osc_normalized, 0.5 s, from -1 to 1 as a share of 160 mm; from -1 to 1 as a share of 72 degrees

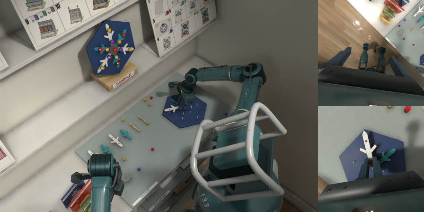R 332 -577 55, 23 13 -96, 52 -85 1, 12. L 401 115 388, 0 0 -100, 0 -100 0, 110. Base. Camera 139 481 1354, 18 -61 -77, -96 -27 -1

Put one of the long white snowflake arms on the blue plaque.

[0.001, 0.003, -0.046, 0.000, 0.000, 0.000, 1.00, 0.000, 0.000, 0.000, 0.000, 0.000, 0.000, -1.00, 0.000, 0.000, 0.000]
